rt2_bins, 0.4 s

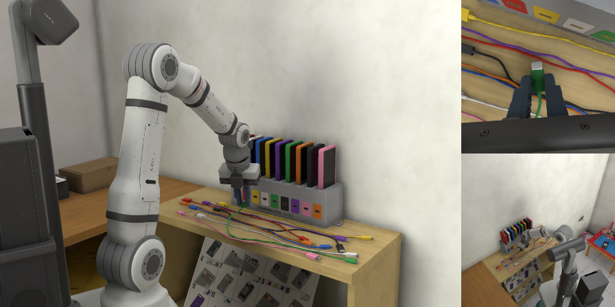R 472 248 57, 21 19 -96, 69 -72 1, 15. Camera -184 -921 532, 45 86 -24, 88 -47 -4

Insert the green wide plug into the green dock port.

0 146 103 130 130 127 74 255
